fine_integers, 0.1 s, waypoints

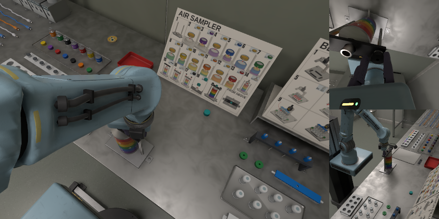R 426 23 210, 1 0 -100, 47 -89 0, 35. Base. Camera 285 -125 664, 45 26 -86, 55 -83 4
42640,2330,20982,30481,7527,74,3543,0,0,0

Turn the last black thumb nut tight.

42645,2323,21083,30486,7443,52,3543,5,7,2
